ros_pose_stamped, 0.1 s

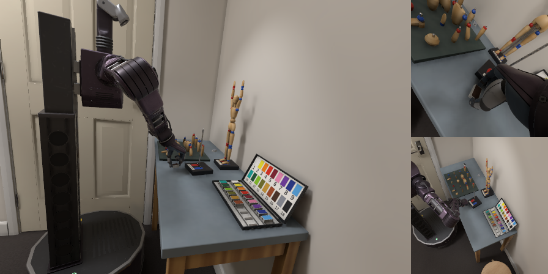R 305 -276 29, 1 0 -100, 100 8 1, 16, tips 13 19 104, 13 59 105, 5 37 62, -9 34 55, -18 33 50. Base. Camera -20 -992 345, 53 82 -22, 85 -52 12
pose: {position: {x: 0.3054, y: -0.2758, z: 0.0287}, orientation: {x: 0.678, y: 0.735, z: 0.002, w: 0.002}}
gripper: {position: 0.0160}
thumb: {thumb_x: 0.0126, thumb_y: 0.0193, thumb_z: 0.1043}
index: {index_x: 0.0128, index_y: 0.0593, index_z: 0.1049}
middle: {middle_x: 0.0053, middle_y: 0.0365, middle_z: 0.0623}
ring: {ring_x: -0.0088, ring_y: 0.0335, ring_z: 0.0551}
little: {little_x: -0.0179, little_y: 0.0328, little_z: 0.0498}
base: {forward: 0.0000, left: 0.0000, turn_left: 0.000}

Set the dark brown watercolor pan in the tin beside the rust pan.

pose: {position: {x: 0.3111, y: -0.3045, z: 0.0405}, orientation: {x: 0.693, y: 0.721, z: 0.002, w: 0.002}}
gripper: {position: 0.0000}
thumb: {thumb_x: 0.0133, thumb_y: 0.0307, thumb_z: 0.1015}
index: {index_x: 0.0137, index_y: 0.0478, index_z: 0.1025}
middle: {middle_x: 0.0053, middle_y: 0.0365, middle_z: 0.0598}
ring: {ring_x: -0.0088, ring_y: 0.0335, ring_z: 0.0531}
little: {little_x: -0.0172, little_y: 0.0328, little_z: 0.0487}
base: {forward: -0.0001, left: 0.0000, turn_left: 0.000}
